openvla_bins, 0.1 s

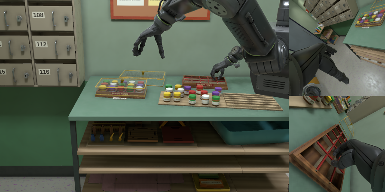R 450 -112 1901, -5 82 57, -100 -9 5, 13, tips 13 26 105, 20 52 106, 6 52 105, -8 34 55, -18 33 50. L 21 -151 1105, -1 94 34, 87 17 -47, 81, tips 13 10 103, 18 -89 104, 3 -90 105, -11 -90 102, -24 -88 86. Base. Camera 581, 1 -94 -34

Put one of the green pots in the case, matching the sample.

118 125 120 125 132 129 76 128 123 128 128 132 128 128 133 128 128 128 128 128 128 128 128 128 128 128 128 128 255 128 128 128 128 128 128 128 128 128 128 128 128 128 128 128 128 128 128
